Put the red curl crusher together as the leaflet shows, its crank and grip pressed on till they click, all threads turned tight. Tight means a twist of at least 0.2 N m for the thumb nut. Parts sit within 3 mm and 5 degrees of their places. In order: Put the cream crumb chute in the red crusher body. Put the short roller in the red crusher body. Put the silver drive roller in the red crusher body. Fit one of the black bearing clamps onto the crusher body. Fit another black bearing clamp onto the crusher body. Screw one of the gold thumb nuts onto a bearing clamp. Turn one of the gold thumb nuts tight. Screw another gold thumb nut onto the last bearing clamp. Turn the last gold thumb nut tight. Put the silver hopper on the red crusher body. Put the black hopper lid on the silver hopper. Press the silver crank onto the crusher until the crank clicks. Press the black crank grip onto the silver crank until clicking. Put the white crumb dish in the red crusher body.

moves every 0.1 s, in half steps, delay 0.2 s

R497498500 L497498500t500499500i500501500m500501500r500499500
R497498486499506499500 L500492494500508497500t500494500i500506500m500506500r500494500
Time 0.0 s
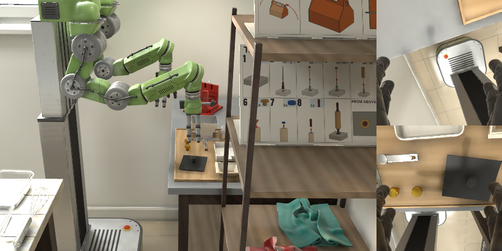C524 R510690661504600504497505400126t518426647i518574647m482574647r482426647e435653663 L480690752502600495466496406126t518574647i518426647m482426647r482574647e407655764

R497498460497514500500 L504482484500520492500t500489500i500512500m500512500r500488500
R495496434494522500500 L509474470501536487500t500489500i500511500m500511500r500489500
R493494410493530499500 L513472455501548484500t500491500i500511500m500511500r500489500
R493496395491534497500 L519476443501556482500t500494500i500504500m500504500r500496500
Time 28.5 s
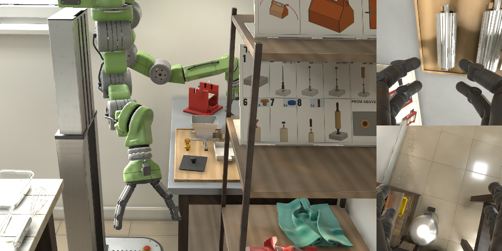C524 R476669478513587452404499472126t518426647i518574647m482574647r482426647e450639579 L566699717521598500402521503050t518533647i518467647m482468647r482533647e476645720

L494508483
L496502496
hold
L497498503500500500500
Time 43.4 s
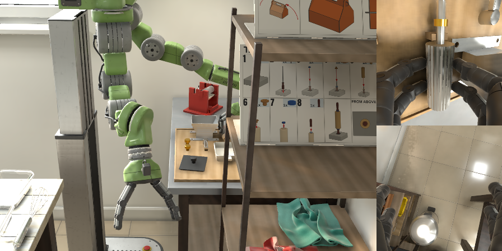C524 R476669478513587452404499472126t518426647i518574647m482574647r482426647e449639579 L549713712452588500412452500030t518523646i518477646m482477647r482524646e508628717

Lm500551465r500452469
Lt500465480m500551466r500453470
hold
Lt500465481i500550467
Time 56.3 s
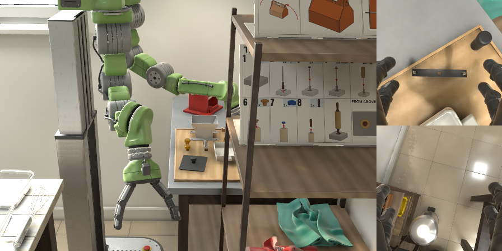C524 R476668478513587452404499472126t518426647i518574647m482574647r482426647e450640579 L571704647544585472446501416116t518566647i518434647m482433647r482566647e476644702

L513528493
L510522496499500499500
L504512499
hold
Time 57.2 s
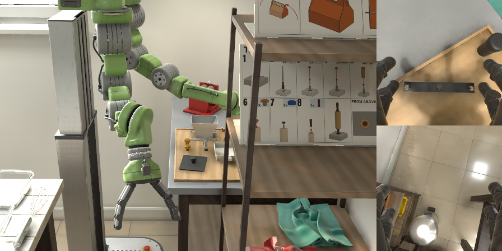C524 R476668478513587452404499472126t518426647i518574647m482574647r482426647e450640579 L575711645545585471446500416111t518563647i518436647m482435647r482565647e480644699

Lt500494502i500515502m500514502r500486502
Lt500479500i500536498m500536498r500464498
Lt500463495i500556487m500558488r500442488
Lt500465493i500550483m500563484r500437484
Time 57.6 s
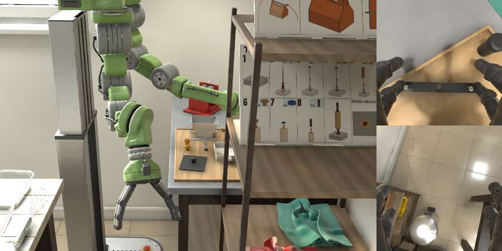C524 R476669478513587452404499472126t518426647i518574647m482574647r482426647e450640579 L575711645545585471446500416085t518552648i518451648m482444647r482556647e480644699

Lt500520500i500469502m500502499r500498499
Lm500502499
Lm500503499
Lm500505500r500496500
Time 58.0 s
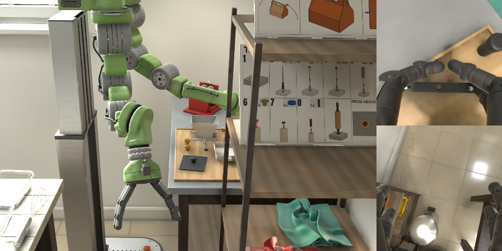C524 R476669478513587452404499472126t518426647i518574647m482574647r482426647e450640579 L575711645545585471446500416042t518536647i518477646m482444647r482556647e480644699

Lr500495500
L499494501t500501500m500506500r500494500
L499474501m500507500r500493500
L499448501
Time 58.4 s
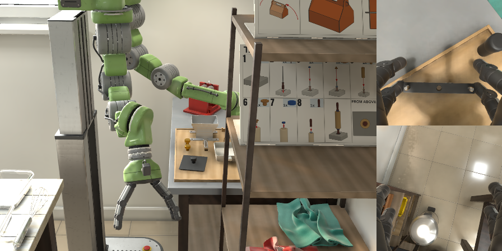C524 R476668478513587452404499472126t518426647i518574647m482574647r482426647e450640579 L575711645545585471446500416088t518552647i518448647m482444646r482556646e480644699

L499420501506504497500m500508501r500492501
L499402501510508496500r500491501
L497390500513510496500m500509501
L497388500513510496500r500490501
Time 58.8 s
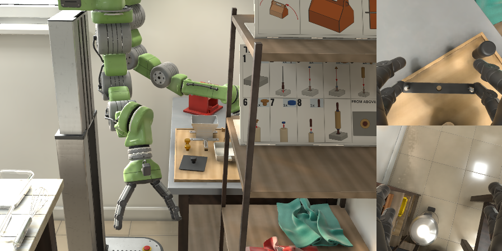C524 R476668478513587452404499472126t518426647i518574647m482574647r482426647e450640579 L575699645546585473444503417089t518553647i518447647m482444646r482556646e479641699

L497386500511510494500m500510501
L499384501511510494500m500511502r500489502
L499384501507504496500
L499382501m500512502r500488502
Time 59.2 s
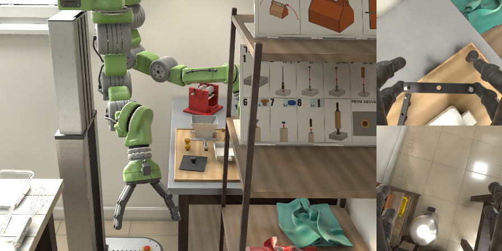C524 R476669478513587452404499472126t518426647i518574647m482574647r482426647e450640579 L575677645547585476439512422089t518553647i518447647m482444646r482556646e479633698

L497386503501496499500m500512501r500488501
L499384501500496497500m500513501r500487501e518454487
L497386506499496499500e520454488
L496386513499496499500m500514500r500486500
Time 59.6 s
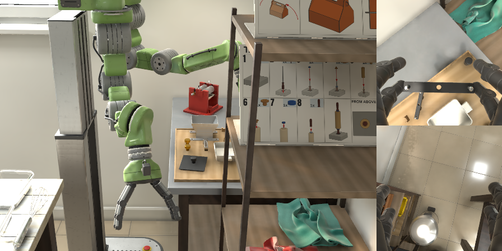C524 R476668478513587452404499472126t518426647i518574647m482574647r482426647e450640579 L575653645550584478440515422089t518553647i518447647m482444647r482556647e481624696

L496392533496492499500
L495406554496488499500m500515500r500485500
Re501498499 L494428581496486499500e502482524
Re501496499 L492452598499486499500m500516500r500484500e500506531
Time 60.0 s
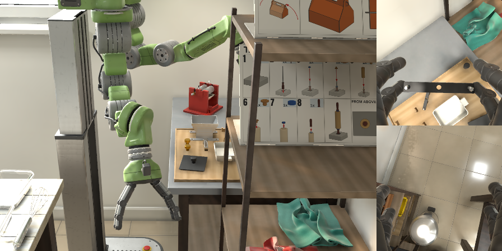C524 R476669478513587452404499472126t518426647i518574647m482574647r482426647e450639579 L575631649552583478443514419089t518553647i518447647m482444646r482556646e483615697

L490476610499484499500
L490490613500482497500
L492498615501482499500m500517500r500483500
L490500613501480499500
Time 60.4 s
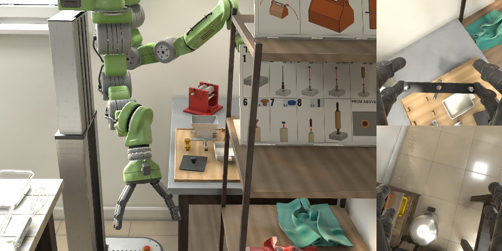C524 R476668478513587452404499472126t518426647i518574647m482574647r482426647e449639579 L574622669555582482453513413089t518553647i518447647m482445646r482555646e481617705

L490500613500478500500m500518500r500482500
L490502613500478500500
L490502616501478499500r500481501
L490502613503478500500m500519501
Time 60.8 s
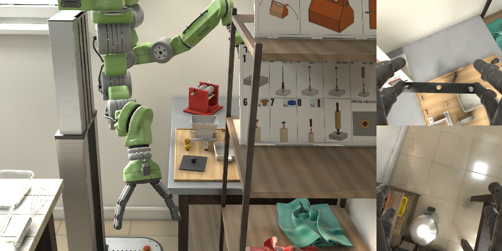C524 R476669478513587452404499472126t518426647i518574647m482574647r482426647e449639579 L573622692558581490465513407089t518553647i518447647m482445646r482555646e477619713

L488500613503478500500m500520500r500480500
L485500613503476500500
L476498611501476501500r500479500
L468498608501476501500m500521500
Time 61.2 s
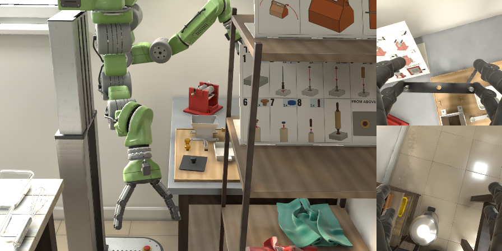C524 R476668478513587452404499472126t518426647i518574647m482574647r482426647e450639579 L571622715559581500480515403089t518553647i518447647m482445646r482555646e475622720

L458498604503476503500
L449500601503476503500m500522500r500478500
L441498596503476503500
L432500593501474504500r500477500
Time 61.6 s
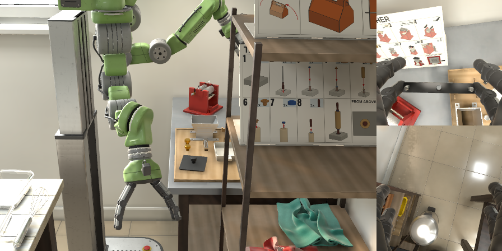C524 R476668478513587452404499472126t518426647i518574647m482574647r482426647e449639579 L565622737557581510496515401089t518553647i518447647m482445646r482555646e472624725

L428500589501472504500m500523500
L426500587501474504500r500476500
L425500586500474506500m500524500
L425500586500472506500
